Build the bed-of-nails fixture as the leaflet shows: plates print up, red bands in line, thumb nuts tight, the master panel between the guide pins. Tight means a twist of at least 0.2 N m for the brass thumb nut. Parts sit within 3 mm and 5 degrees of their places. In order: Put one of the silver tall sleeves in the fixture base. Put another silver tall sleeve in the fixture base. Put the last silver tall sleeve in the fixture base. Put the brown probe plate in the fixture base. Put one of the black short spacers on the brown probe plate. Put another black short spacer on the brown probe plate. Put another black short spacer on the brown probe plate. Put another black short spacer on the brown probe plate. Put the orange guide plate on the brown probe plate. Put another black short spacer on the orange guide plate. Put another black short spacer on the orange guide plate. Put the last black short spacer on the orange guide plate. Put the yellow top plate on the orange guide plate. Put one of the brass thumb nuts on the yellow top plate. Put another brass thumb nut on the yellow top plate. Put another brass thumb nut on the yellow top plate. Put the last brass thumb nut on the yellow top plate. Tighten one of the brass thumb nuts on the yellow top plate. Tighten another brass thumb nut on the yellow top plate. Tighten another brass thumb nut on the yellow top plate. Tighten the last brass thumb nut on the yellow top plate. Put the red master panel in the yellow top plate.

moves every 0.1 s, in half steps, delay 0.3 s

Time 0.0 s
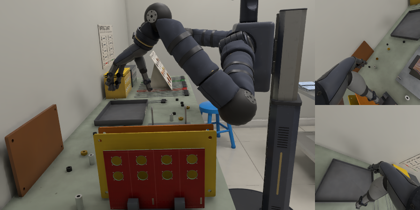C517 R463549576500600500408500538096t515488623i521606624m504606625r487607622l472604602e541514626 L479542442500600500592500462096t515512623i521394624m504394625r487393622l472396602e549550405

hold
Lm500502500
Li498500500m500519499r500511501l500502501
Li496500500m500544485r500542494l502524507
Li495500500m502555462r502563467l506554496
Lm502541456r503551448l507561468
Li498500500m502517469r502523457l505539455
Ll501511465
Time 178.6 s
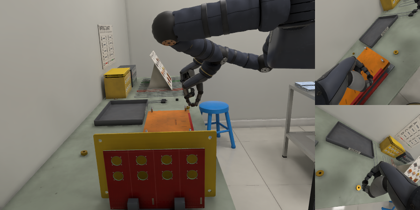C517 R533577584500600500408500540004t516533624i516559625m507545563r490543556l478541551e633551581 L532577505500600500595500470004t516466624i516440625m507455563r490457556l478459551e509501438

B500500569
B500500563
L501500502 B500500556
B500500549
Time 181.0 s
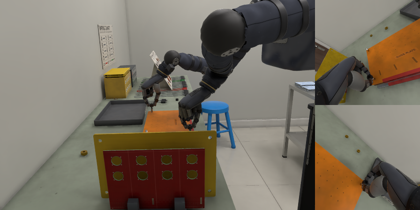C517 R489582529500600500400500494004t516533624i516559625m507545563r490543556l478541551e582551571 L525582458500600500599500517004t516466624i516440625m507455563r490457556l478459551e535505389

hold
hold
R500514500 L500514500e505518496
R500526500t501512497i502488496 L500526500t502488496i502514495e510538489
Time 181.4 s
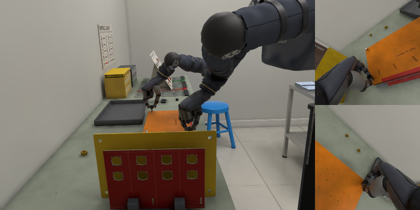C517 R489584529500600500400500494004t516533624i516559625m507545563r490543556l478541551e582552570 L525584458500600500599500517004t516466624i516440625m507455563r490457556l478459551e535506389

R500524500t500504499i500496499 L500524500t500496499i500505499
R500514500t500499500i500501500 L500514500t500501500i500499500
Rt500498500i500502500 Lt500502500i500498500
Rt500497500i500503500 Lt500503500i500497500
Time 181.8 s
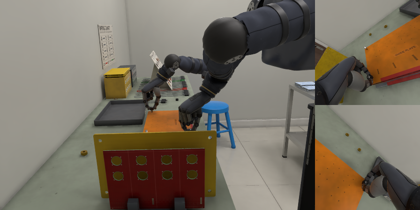C517 R489587529500600500400500494004t517533624i516559625m507545563r490543556l478541551e583552570 L525587458500600500599500517004t516466624i516440625m507455563r490457556l478459551e536510388

Rt500496500i500504500 L500500500t500503500i500496500
R499494498t499495500i499506500m500498503r500498504l500499502 L500494500t499505500i499494500m500502503r500502504l500500503
R499468498t499497500m500499503l501498505 L500468500i499496500m500501504r500501504l500501503
R501442502t499498500i499504500m500499509r500498507l500499504 L500440500m500501509r500502507l501502506
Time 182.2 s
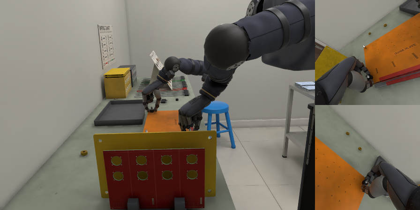C517 R489589529500600500400500494008t516530624i516562626m507545563r490543556l478541551e583553570 L525589458500600500599500517008t516469625i516438626m507455563r490457556l478459551e537512388

R505448511t499497500i499503500m500499507r500500504 L502438499t500503500i500497500
R510470526500502500500m500498504r500500504l500500502 L502446499t500503500r500500504l500500503e494464492
R517490554500506500500m500500502r500500502 L500428500m500500502r500500502l500500502e493452490
R526502583500510500500m500500502r500500502 L497404499m500500502r500500502l500500502e495442485
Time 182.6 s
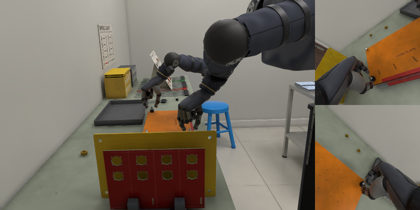C517 R489582529500600500400500494015t516526624i515568626m507544567r490541560l478540555e582551571 L524582458500600500599500517015t515474625i515432626m507457568r490459560l478460555e536508387

R532510595500512500500r500500502l500500502 L497396488e501438473
R532512597500514500500m499501502 L494400472500502500500r500500501e510438458
R532514595500516500500r500499501 L485422441e527448429
R531514594502518499500l501500501 L477448414e544460406
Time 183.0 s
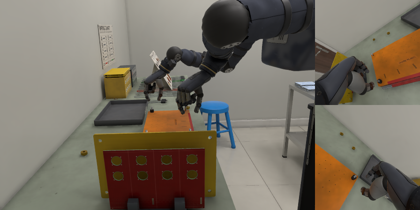C517 R493579541500600500400500498018t515523624i515570626m507542572r490541564l478540557e588547578 L524565458500600500599500517018t515477625i515430626m507457573r490459565l478461559e535498385

R531514594501518497500 L474472398e558476395
R532514595500518500500l501499501 L476488392e570486392
R534516596500518500500 L484500391500502500500
R532516597502520499500 L493500391
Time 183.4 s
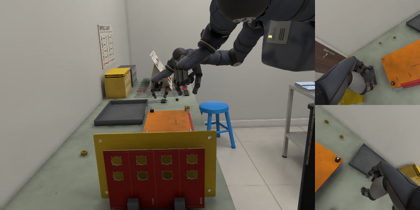C517 R500582562500600500401500510018t515523624i515570626m506543574r490540566l478540559e601540586 L521548446500600500599500516019t515477625i515430626m507457574r490459565l478461559e541487370

R532516597502520499500 L504500391
R532516595500520500500 L515500391
R532514595500520500500 L526500392499502498500e621502428
R532514597502518499500 L534502395
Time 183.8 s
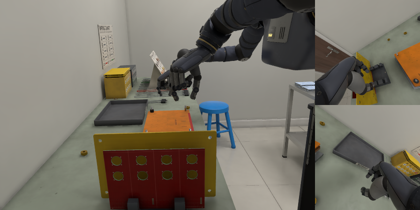C517 R507585584500600499403500524019t515523624i515570626m506543574r490540566l479539560e611535589 L517546422500600500599500515019t515477625i515430626m507457574r490459566l478461559e559486347

R532516597502518499500 L540508399
R532516595502518499500 L542518402500500500500
R530516596500516500500 L538542413
R530518596500514500500 L533566426500502500500
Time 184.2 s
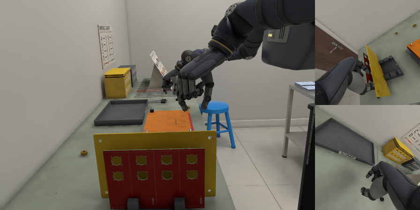C517 R514588605500600499407500538019t515523624i515570626m506543574r490540566l479539560e617534589 L522547398500600500599500514019t515477625i515430626m507457574r490459566l478461559e585487330

R531520594502514499500 L523586448
R528522586502512499500 L512600468
R519526562 L505610487
R508524533503504501500 L501612497
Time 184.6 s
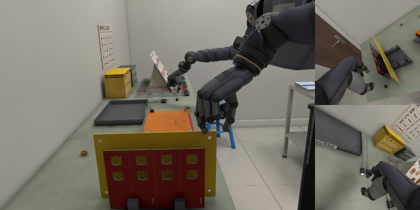C517 R522592626500600499413500549019t515523624i515570626m506543574r490540566l479539560e618533590 L531556378500600500599500513019t515477625i515430626m507457574r490459566l478461559e611492325

R503514512 L500610500
R501504502500500500500 L500602500e441526509
L502578499
L500550500
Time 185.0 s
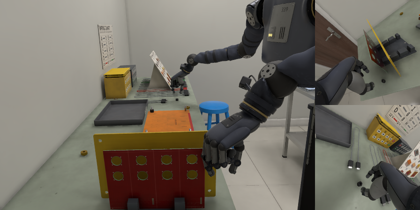C517 R526597640500600500416500554019t515523624i515570626m506543574r490540566l479539560e615532590 L532579374500600500599500513019t515477625i515430626m507457574r490459566l478461559e608495325

L501526502
hold
L500500500500502500500
hold
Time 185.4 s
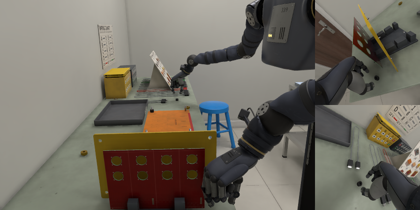C517 R526598641500600500416500554019t515523624i515570626m506543574r490540566l479539560e615533590 L533597374500600500599500513019t515477625i515430626m507457574r490459566l478461559e598500327

hold
R497520499 L495508502
R495538498 L492518506
R496544500 L494526505
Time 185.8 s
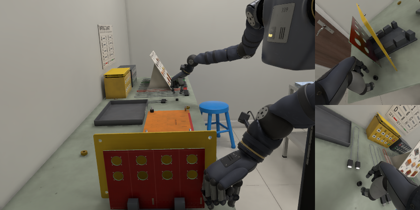C517 R526598641500600500416500554019t515523624i515570626m506543574r490540566l479539560e615533590 L532598374500600500599500512019t515477625i515430626m507457574r490459566l478461559e598501327

R498538501t500504500i500494499 L496530502
R502526499i500494500 L500530500
R502514499t500504500i500494500 L500528500t500495500i500505500
Rt500504500i500495500 L500520500t500494500i500506500
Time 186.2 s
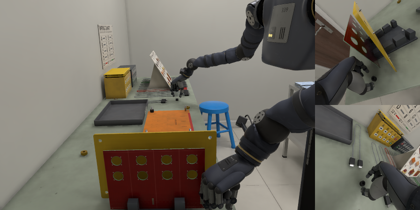C517 R526604641500600500416500554019t515523624i515570626m506543574r490540566l479539560e612536589 L531601375500600500599500512019t515477625i515430626m507457574r490459566l478461559e595503328

R499502498i501494500 L500512500i500506500
Rt500504500i501494500 L500506500t500495500i500507500
R500502500t500504500i501494500 Lt500496500i501507500
Rt500499500i500497499 Lt500496500i501507500
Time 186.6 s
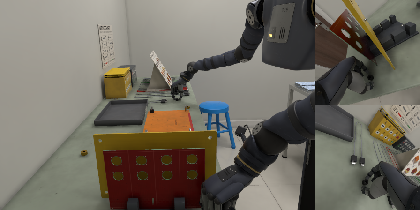C517 R526608640500600500416500554011t515528624i515564626m506543574r490540566l479539560e611537588 L531607375500600500599500512013t515473625i515433626m507457574r490459566l478461559e592506329

R502498499t500505498i501492497m500500499l500500499 Lt500495500i501508500
R502474499t501512496i502486495m500500497r500500497l500500497 Lt500496499i501507498
R499446498t502518494i503484494l501500497 L502498499t501489496i502512495m500500498r500500498l501500498
R500448489502498499500m500500497r500500497 L502474499500500500500t502482493i503517492m500500497r500500497e508484494
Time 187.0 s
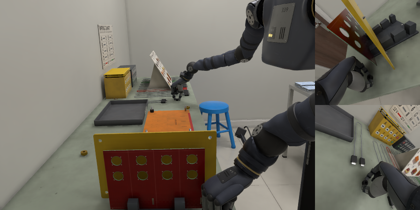C517 R525608640500600500416500554007t515530625i516560626m506543574r490540566l479539560e611537588 L531608375500600500599500512006t515469625i516439626m507457574r490459566l478461559e592506330

R501464473500494500500t501517495m500500497r500500497l501501497 L499446498t502481493m500500497l501500497e519470489
R503470442500482500500m500500497 L500444500i503517493m500500497r500500497e524472489
R502472411500470500500m500500497r500500497l500500498 L501448502m500500497r500500497l500500498e523476492
R502476396500462500500m500500497r500500497l500500498 L500430500500498500500i503518493m500500497l500500498
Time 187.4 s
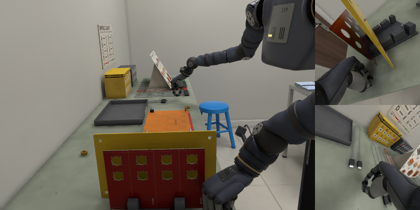C517 R526600639500600500416500554005t516531624i517558625m506544571r490540563l479539557e615534589 L531606375500600500599500512004t515468624i516442626m507457572r490459564l479461558e593505329

R502478392498458501500 L499408498500496500500t502483495i502518493m500500497r500500497l500500498
R505478393497452499500t502516495m500500497r500501498l500501498 L500396500500496500500
R505480393497448499500 L501392502500496500500m500500497r500499497l500499498
R502482392498448501500m500500497r500501498e511476510 L497394508500496500500
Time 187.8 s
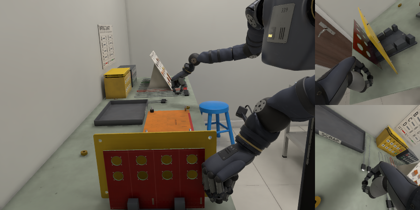C517 R526594622500600501407500536004t515531624i517558625m506544568r490540560l479539554e623532589 L531592375500600500599500513003t515467624i517441626m507456569r490459561l479461555e599499327

R502482392500446500500e503476512 L491396515499496498500m500500497l500499498
R502480392499444498500m500501498r499501499l500501499 L480406533499496498500m500499498r499499499
R501480390497444499500 L469418553500496500500
R500482393497444499500 L460436573500494500500t503482494m500499499r500499499l500499499e400476516
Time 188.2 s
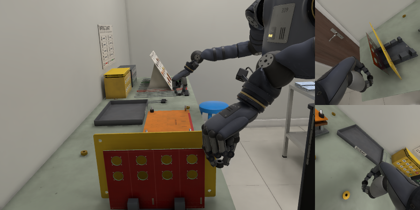C517 R527589598500600501400500500005t516531624i517558625m506544565r491540558l479540552e628528590 L531568376499600500599501516003t515467624i516441626m507456565r490459558l479460553e610493325

R500482393497444499500r500502499 L452454583499494498500e373470530
R502482392498444501500 L449472591499494498500e365470545
R502480392498448501500 L448486593500494500500
R502478392498452501500e439468521 L448494593501494502500
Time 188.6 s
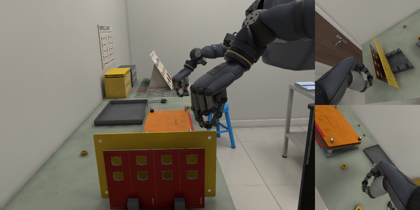C517 R527585575500600501409501459005t516531624i517558625m506545563r490541557l478541551e626524592 L525550387499600500598501520004t515467624i516441626m507455563r490458557l478459551e597489327

R502480392498454501500e423462519 L450500595500494500500
R501484394499458498500e421474514 L449500593500496500500
R501488403499466498500e436512498 L449500591500496500500
R500496428498478501500e460540485 L449500593501494502500
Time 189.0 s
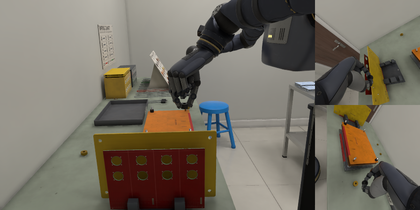C517 R527581551500600501432500427005t516531624i517558625m506545563r490543556l478541551e615519597 L514546407500600500597500524004t515467624i516441626m507455563r490458556l478458551e569484339

R500506452498488501500 L450500595501494502500
R501506478498494501500 L450504595500496500500
R499502494 L450512595500496500500
L450524590501494502500e455516601
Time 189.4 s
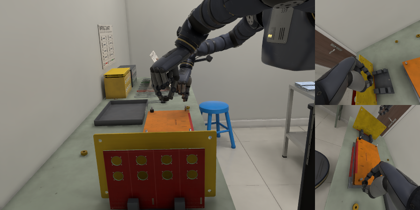C517 R528578530500600501452501412005t516531624i517558625m506545563r490543556l478541551e601520597 L502546428500600500596500528004t515467624i516441626m507455563r490458556l478458551e549483358

L452536585e464520597
L463562565501496502500e475536577
L477584541501496502500
L488598518501496502500t504482494r499499500
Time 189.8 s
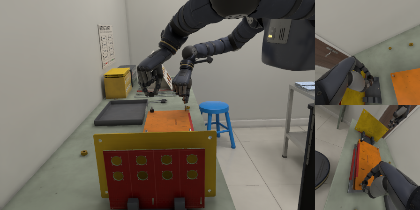C517 R528579527500600500455500411005t516531624i517558625m506545563r490543556l478541551e600523596 L492549449501600500595500532004t515467624i516441626m507455563r490458556l478458551e537486380

L497602503
L501582497501498502500e503544512
L500554496e502528510
L501526497e502516504
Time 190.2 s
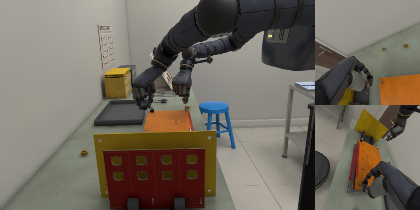C517 R528579527500600500455500411005t516531624i517558625m506545563r490543556l478541551e600523596 L486566460501600500594500535004t516467624i516441626m507455563r490457556l478458551e533497394

L502508499e500504500
hold
Rt503517495
L499500498
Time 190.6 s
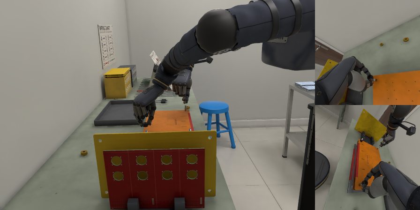C517 R528579527500600500455500411005t516531624i517558625m506545563r490543556l478541551e600523596 L486579459500600500593500536004t517467624i516441626m507455563r489457556l478458551e534504396

R500504500 L501506497
R498510501 L500514496
R498514501 L501516497
R500514500 L501516497t500482494i502517494
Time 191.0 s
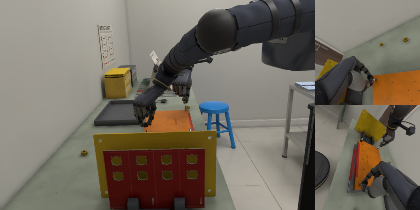C517 R528579527500600500455500411005t517532624i517558625m506545563r490543556l478541551e600523596 L486579459500600500593500536004t517467624i516441626m507455563r489457556l478458551e534504396

R500514500 L500514500
R500514500 L500512500
Rt500516495 L500508500
hold
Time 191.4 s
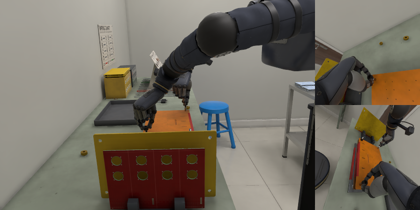C517 R527582528500600500455500411005t518532624i517558625m506545563r490543556l478541551e600525595 L486582459500600500593500536004t517467624i516441626m507455563r489457556l478458551e534506396

hold
R502500499
R502502499 L499502498
R500514500 L499514498
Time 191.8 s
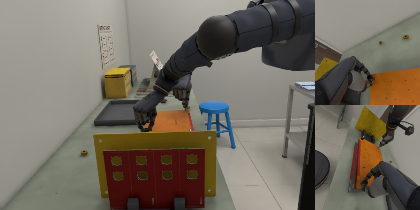C517 R527584528500600500455500411005t518532624i517558625m506545563r490543556l478541551e600526594 L486584459500600500593500536004t516467624i516441626m507455563r489457556l478458551e534507396

R500526500t500512496i502487495 L500526500t501486495i502514495
R500524500t500505499i500495499 L500524500t501494499i501505499
R500522500499500498500t500499500i500501500 L497518499t500501500i500499500
Rt501498500i500502500 L497508499t500502500i500498500
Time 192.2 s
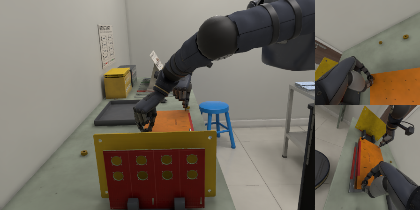C517 R528585527500600500455500411005t517532624i517558625m506545563r490543556l478541551e601526594 L486585459500600500593500536004t516467624i516441626m507455563r489457556l478458551e534508396

Rt501497500i500503500 Lt499503500i499497500
Rt501496500i500504500 Lt500503500i499495500
R502494499t499496500i499508500m500500502r500499502l501498502 L502496499t499506500i499490500m500500502r500500503l500501501
R500466500i499506499m500499507r500498506l500498505 L500468500t499503500i499491499m500501507r500502506l501502505e496476495
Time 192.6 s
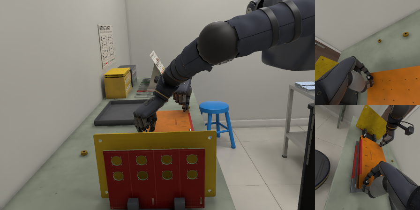C517 R527589527501600500455500411007t517530624i517560626m506545563r490543556l478541551e601529593 L486589459500600500593500536007t516470625i516441626m507455563r489457556l478458551e535510397

R498434501t498499500i499503500m500500506r500499504l500498505 L500434500i500496500m500501505r500501504l500501504e493458490
R500430500m500499504r500499503l500499503 L500428500m500503505r500502505l501502504e494458487
R502446499m500500502r500500502l501500502 L502444499m499502504l501502503e496468491
R502470499m500500502 L500470500i500502500r501502504l501501503
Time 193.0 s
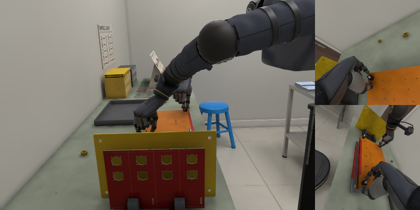C517 R527586527500600500455500411015t517526624i516567625m506544565r490541558l479540553e601527594 L486586459500600500593500536016t515475625i515432626m507456565r490458559l478460553e534508397

R500490500m500500502r500500502l501500502 L498490501r500500502
Rm500500502r500500502l500500502 Lm500499502r500500502
R500500500m500500502r500500502 Ll500500501
Rm500500502r500500502l500500501
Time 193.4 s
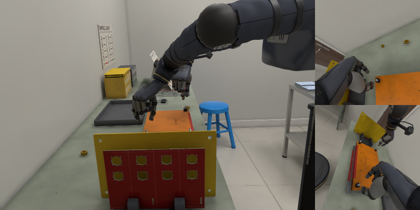C517 R528574527500600500455500411015t515526624i516568626m506544570r490541562l479539557e599520597 L486574459499600500593500536015t515475625i515431626m506458571r490460564l479462558e533501394

Rm500500502 Lt500503501i500496501m500500504
Rm500500502 Lt500514502i500484502m499496521r500503509l500500502
Rr500499501 Lt500527500i501472500m498476542r499495534l501500524
Lt500532497i504470497m497452546r497462553l498479546
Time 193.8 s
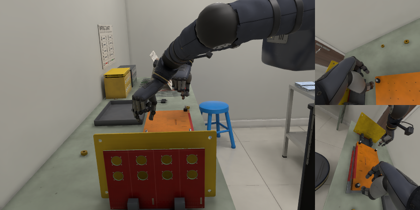C517 R528574528500600500455500411015t515526624i516568626m506544572r490541565l479539559e599519597 L486574459500600500593500536015t515475625i515432626m506458573r490460566l478462559e533501394

Lt500524496m498446529r498436544l493444542
Li505489498m500459510r499445520l492439519
Lt500505499m501479500r500471502l496461500
Lr500487498l500484495
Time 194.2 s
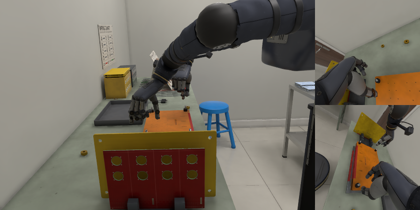C517 R527574528500600500455500411015t515526624i516568626m506544574r490540566l479539559e599519597 L486574459500600500593500536076t515504625i517401626m504425622r488442614l478453597e533501395

Ll500493496
Rt500499501i499502500m500500501 Lm500499500l500495497
Rt499491502i500511502m499501512r500499505l500500502
Rt499478502i500521502m498509532r499501524l501498514
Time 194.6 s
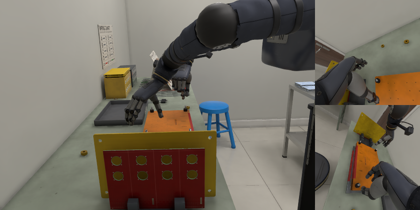C517 R527574528500600500455500411015t515526624i516568626m506544574r490540566l479539559e599519597 L486574459500600500593500536096t515512623i521394624m504394625r488396622l472400605e533501395

Rt500469499i502530499m498538547r496527550l499510538
Rt501471497i502526496m498559537r497558549l494542546
Ri505516496m500552517r498559529l492564527
Rt500492498i504507498m501526501r501535507
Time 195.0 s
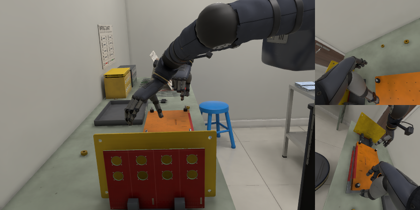C517 R527574528500600500455500411039t514511626i515584628m505547598r490538582l480537569e599519597 L486574459500600500593500536096t515512623i521394624m504394625r488393622l472396602e533501395

Rm500510499r501516498l499527493
Rr500509498l500509496
Rl500504498
hold
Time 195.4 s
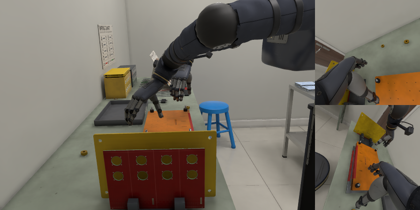C517 R527574528500600500455500411096t515488623i520606624m504603625r488599624l472598605e599519597 L486574459500600500593500536096t515512623i521394624m504394625r488393622l472396602e533501395

hold
B500500494
B500500482
B500500468
R502500504 L502498504 B500500456
